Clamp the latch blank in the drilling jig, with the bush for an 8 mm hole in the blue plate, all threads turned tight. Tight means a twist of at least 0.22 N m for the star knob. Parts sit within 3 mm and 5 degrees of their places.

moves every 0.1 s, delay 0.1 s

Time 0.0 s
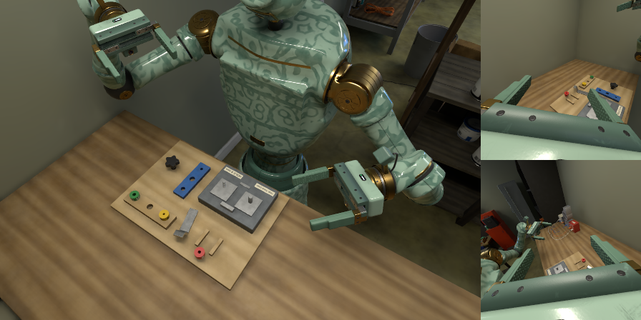C551 R455586379559522422420506441110e408643440 L528624324403517483487525596110e620667364

hold
B498501504
B494502514
B488503527
L502499501 B481505541
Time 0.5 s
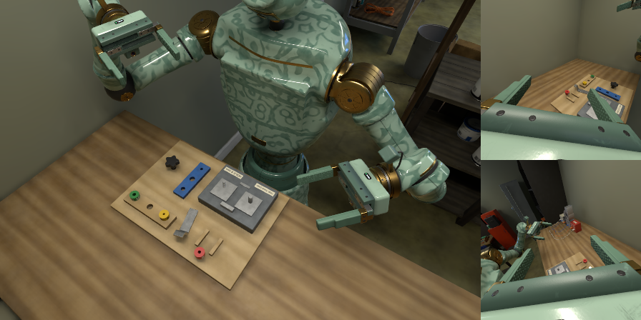C551 R458586378561522424421506439110e409643438 L532624325403517480485525596110e622667366

R502499501 B476506552
B472507562
B468508569
B466508574
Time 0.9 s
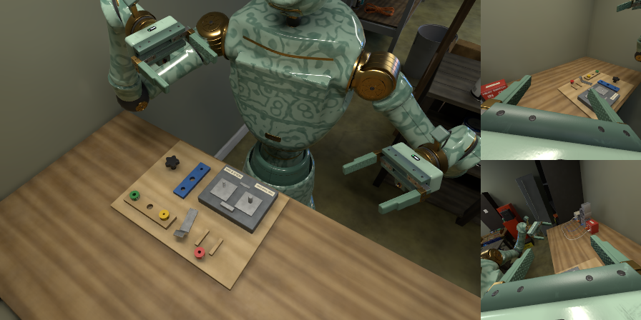C551 R481586373573522435432506427110e421643426 L563624333408517465470525592110e642667386

B465508576
B466508575
B467508571
B470508565
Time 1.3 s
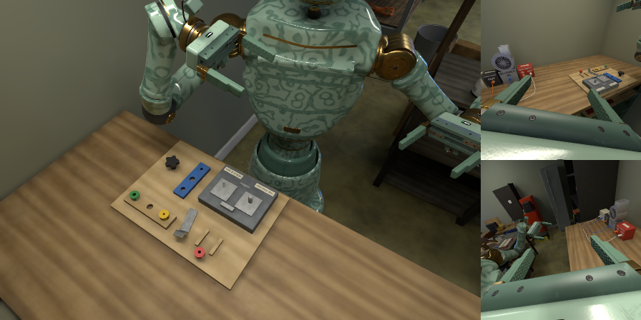C551 R512586373585522453450506413110e442643412 L601624353418517445450525583110e667667422

B474507557
B479506547
R498500500 B484504534
B491502520
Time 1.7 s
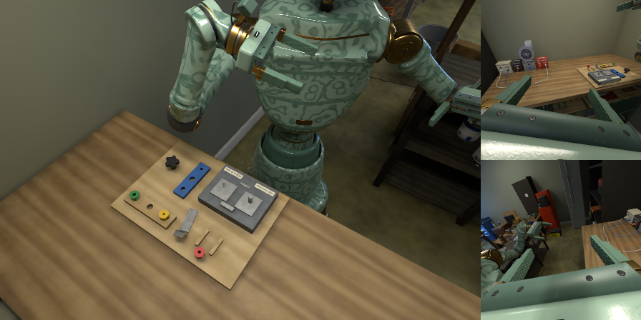C551 R535586378592522467465506407110e461643404 L626624372428517433437525574110e680667453

hold
hold
hold
hold
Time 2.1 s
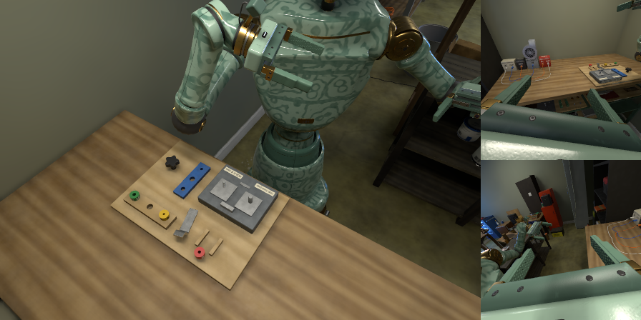C551 R537586378592522469467506406110e464643403 L628624374429517431436525572110e682667459

hold
hold
R491509495506501502496
R482518490513503505489
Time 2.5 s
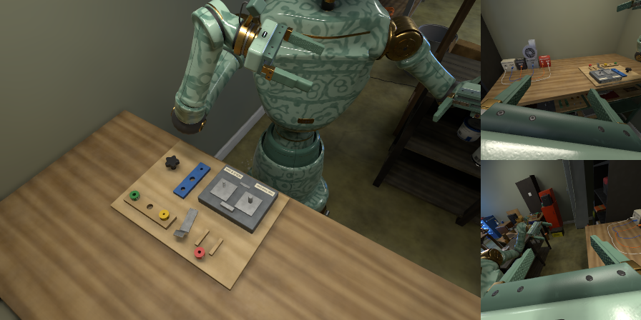C551 R537586379592523469467507406110e464643403 L628624374429517431436525572110e682667459

R473528485519505509500
R466535481523507511493
R461540479526510512500
R459542478527512513492
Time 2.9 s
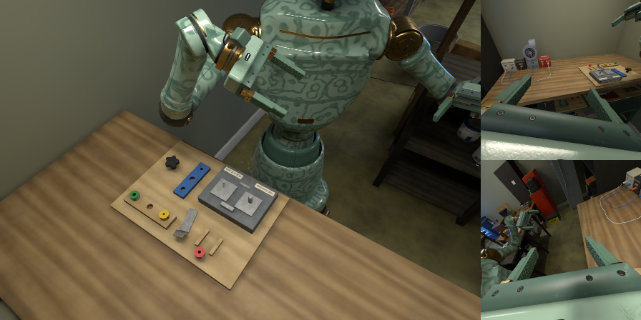C551 R525599371585544472457528414092e455641408 L628624374429517431436525572110e682667459

R458542478526514514500e480485513
R458542478524515515493
R457542478523517515500
R456540479522518515492
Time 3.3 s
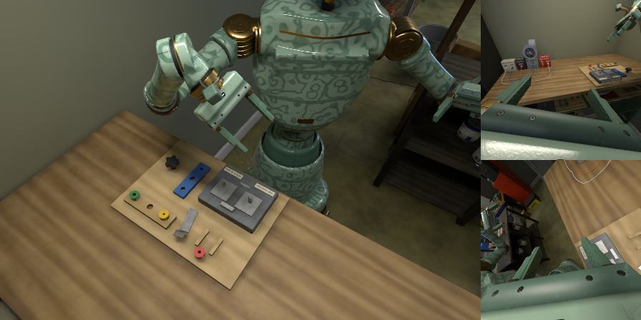C551 R507617360568570477434545440077e446635413 L628624374429517431436525572110e682668459

R456540479521519516500
R457540478519520517492
R457540478517521518500
R457539479516522518493
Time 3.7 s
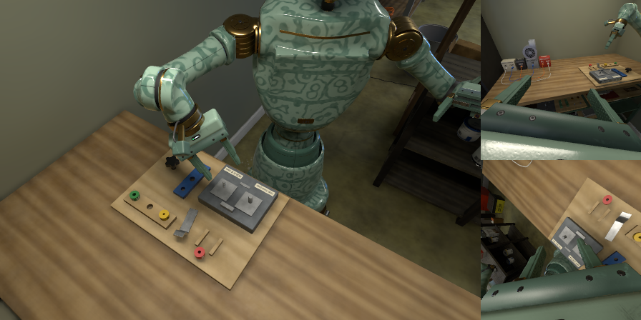C551 R489635350543589486411539476061e443627415 L628624374429517431436525572110e682667459

R457538479514523519500
R457538478512523519494e512485488
R461536480510521518500e514485487
R467532483507518516500e516492485
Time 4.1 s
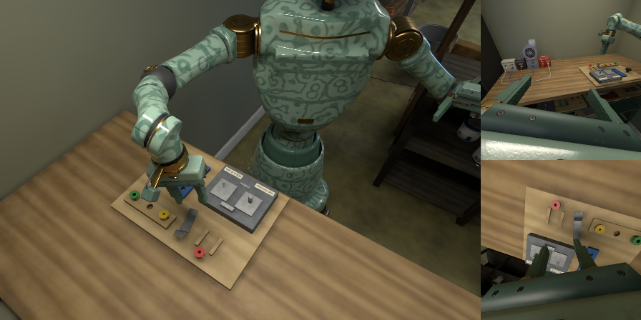C551 R471652341515599496402515514048e446621411 L628624374429517431436525572110e682667459

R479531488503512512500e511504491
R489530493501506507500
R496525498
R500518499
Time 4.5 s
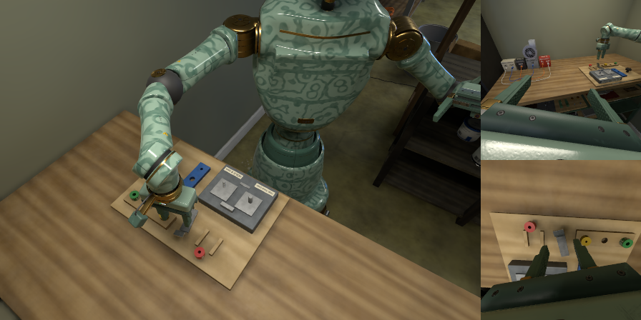C551 R463665336501600501404500529048e451621407 L628624374429517431436525572110e682667459

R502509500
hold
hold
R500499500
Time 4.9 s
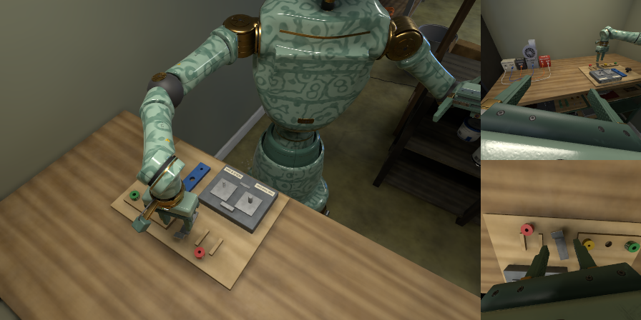C551 R463668336500600500404500529048e451624407 L628624374429517431436525572110e682667459

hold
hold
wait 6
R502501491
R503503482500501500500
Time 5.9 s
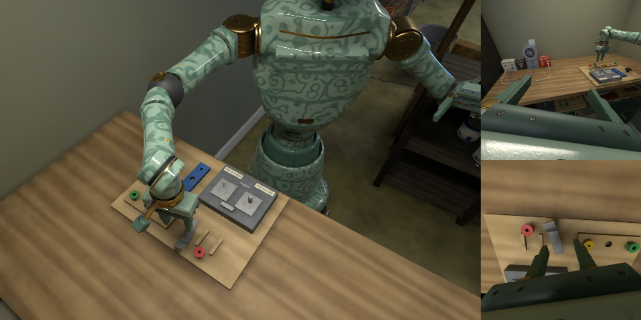C551 R463668336500600500404500529048e451624407 L628624374429517431436525572110e682667459

R503507480
R502511484
R501516491
R501520497
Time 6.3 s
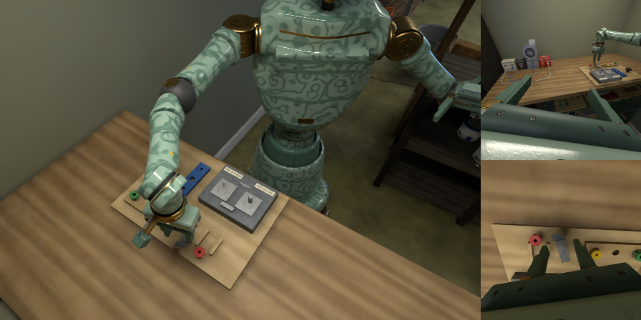C551 R465672328501600500405501530048e461623401 L628624374429517431436525572110e682667459

R500519500
R500514501
R500507501
hold
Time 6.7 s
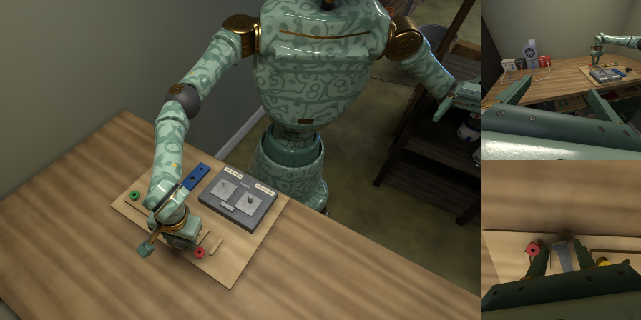C551 R465679328501600500405500530048e462627400 L628624374429517431436525572110e682667459

hold
R499500500500500500468
hold
hold
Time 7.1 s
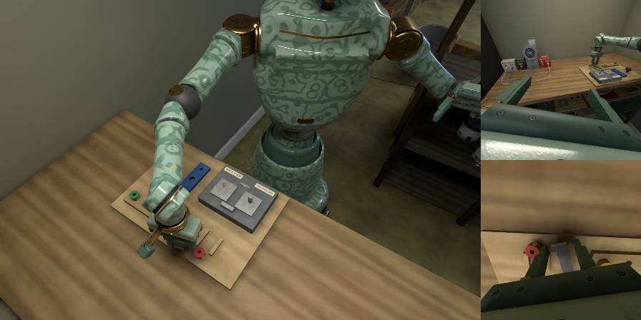C551 R465680327501600500405501530033e463628400 L628624374429517431436525572110e682667459

hold
R501499501
hold
hold
hold
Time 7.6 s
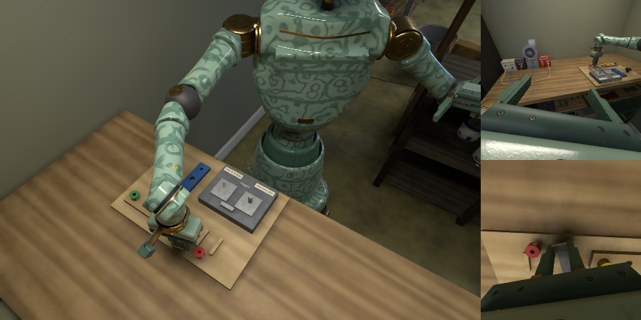C551 R465680327501600500405500530025e462628400 L628624374429517431436525572110e682667459

hold
hold
R500498501
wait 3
R500487500
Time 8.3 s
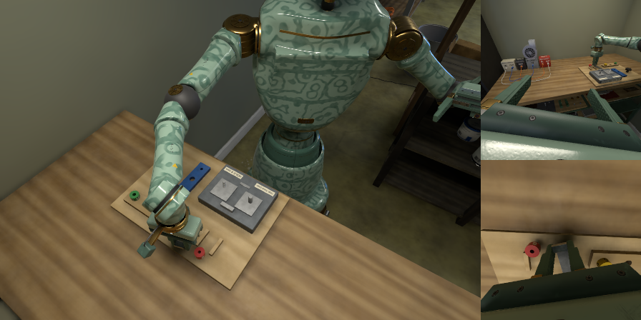C551 R465680328501600500405500530025e462628400 L628624374429517431436525572110e682667459

R501475501500498500500
R506468507500488500500
R513469513500476500500
R519478519500464500500
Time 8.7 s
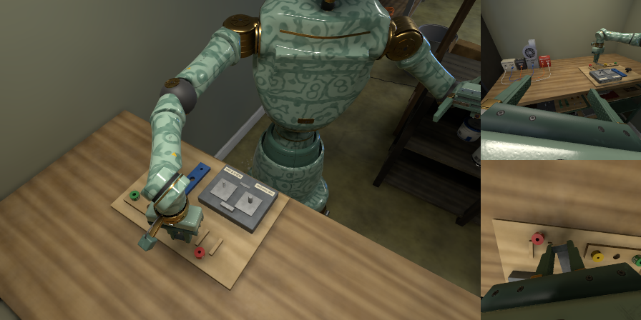C551 R466670329500600499402500518025e460623401 L628624374429517431436525572110e682667459

R524489524501455499500
R525496527501451499500e481501514
R526496526501451499500
R526496526501451499500
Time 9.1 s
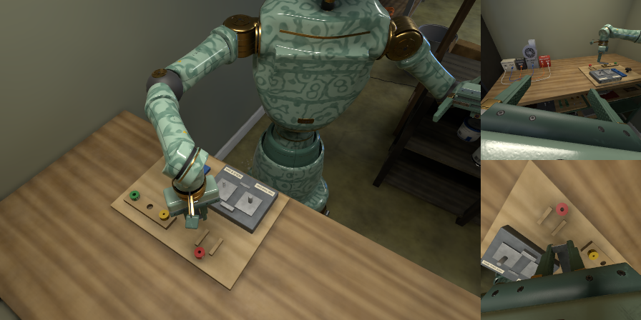C551 R476665339500600499411499455025e451621407 L628624374429517431436525572110e682667459

R526496526501450499500
R526496526500450499500
R526496526500451500500
R526495526501451500500
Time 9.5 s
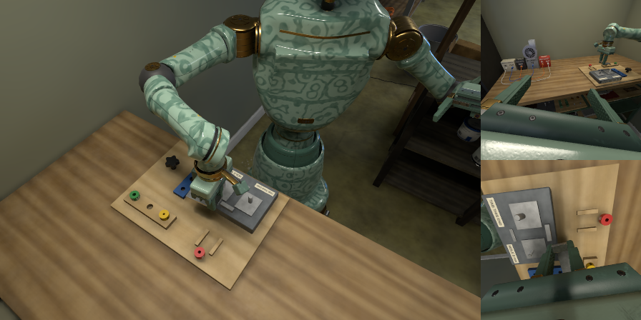C551 R486664350500600499464499407025e446619411 L628624374429517431436525572110e682667459

R526496526501451500500
R525496526501451499500
R525496526500451499500
R524495524500454500500e500497500
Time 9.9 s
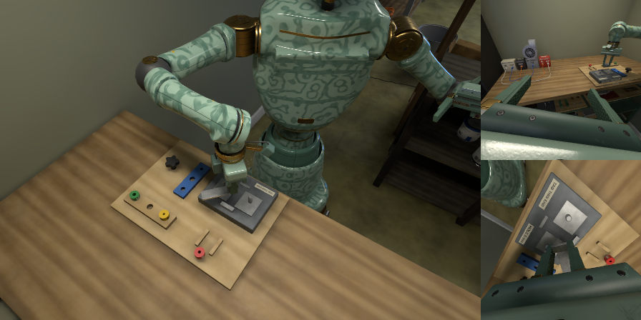C551 R496662362501600499535499406025e444616413 L628624374429517431436525572110e682667459

R522497521500459500500e502497498
R517503517501467500500e502499498
R512510513500476500500
R507514507500487500500
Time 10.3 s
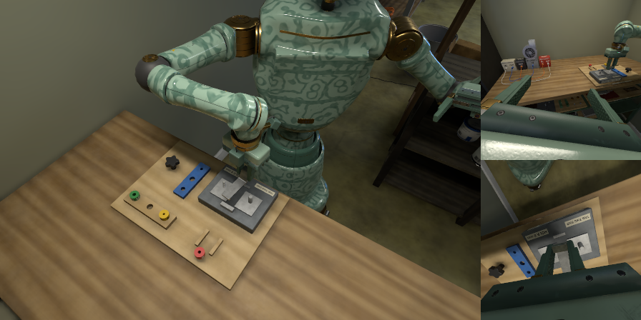C551 R504663370501600499579499439025e445615413 L628624374429517431436525572110e682667459

R502514503
R500509501
hold
hold
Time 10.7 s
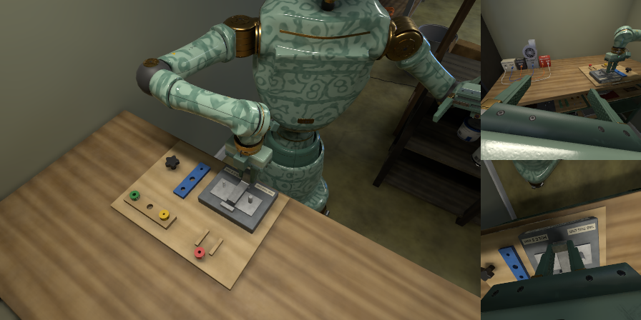C551 R505668371501600500583499445025e445617413 L628624374429517431436525572110e682667459

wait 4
R500499500499500499500
R499500500497500496500
R498501501496500494500
R497502501495500494500
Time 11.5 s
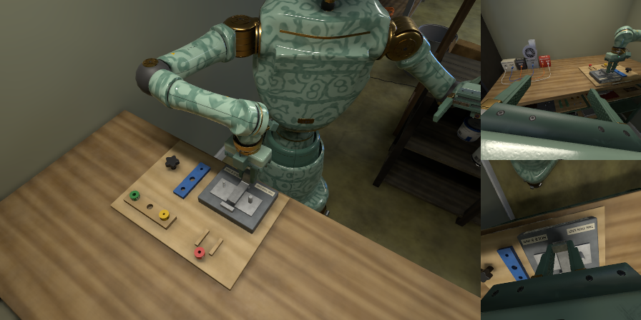C551 R505668371503600498583496445025e443618414 L628624374429517431436525572110e682667459

R498502501495500494500
R498502500495500494500
R498502501497500495500
R499503500
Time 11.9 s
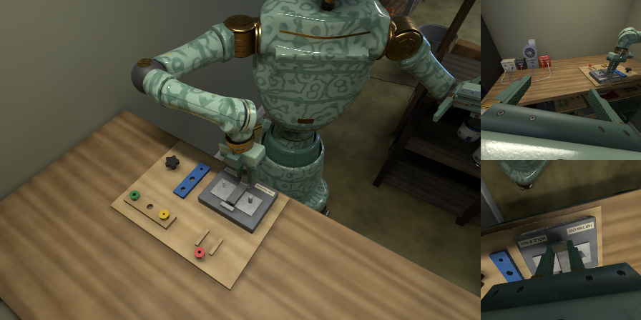C551 R504669371513599491582485445025e439621419 L628624374429517431436525572110e682667459

R499504500
R500504500
R499503501
R498501502501500502500
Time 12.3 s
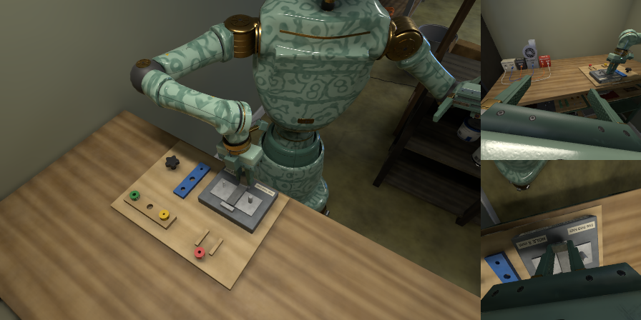C551 R504671371515598490582482446025e438623421 L628624374429517431436525572110e682667459

R498501501503500505500
R500501500505500508500
R500502500506500509500
R501503499505500507500
